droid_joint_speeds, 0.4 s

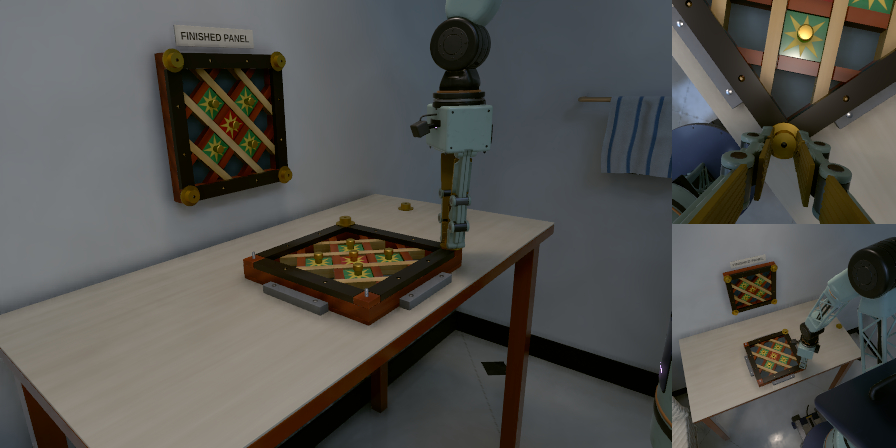R joints -10 24 140 0 16 142, 499 84 70, 0 0 -100, 74 -67 0, 25. Torso joints 23. Base. Camera 92 876 359, 64 -71 -29, -75 -66 -3

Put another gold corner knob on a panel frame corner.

[0.00, 0.00, 0.00, 0.00, 0.00, 0.99, 1.00, 0.000, 0.000, 0.000, 0.000]
